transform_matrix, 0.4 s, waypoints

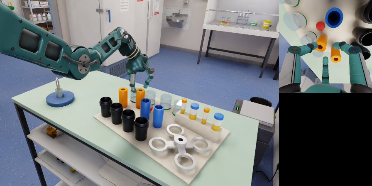R 692 -43 136, 13 1 -99, -55 83 -7, 50, tips 0 -34 153, 29 17 153, -29 17 152. Base. Camera -14 -369 528, 80 36 -48, 42 -90 3
matrix: -0.824 -0.550 0.133 0.692 -0.555 0.832 0.007 -0.043 -0.114 -0.068 -0.991 0.136; gripper: 0.050; thumb: 0.000 -0.034 0.153; index: 0.029 0.017 0.153; middle: -0.029 0.017 0.152
base: 0.000 0.000 0.000

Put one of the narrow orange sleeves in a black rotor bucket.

matrix: -0.599 -0.790 0.128 0.717 -0.791 0.609 0.056 -0.046 -0.122 -0.068 -0.990 0.137; gripper: 0.057; thumb: 0.000 -0.037 0.153; index: 0.032 0.019 0.153; middle: -0.032 0.019 0.152
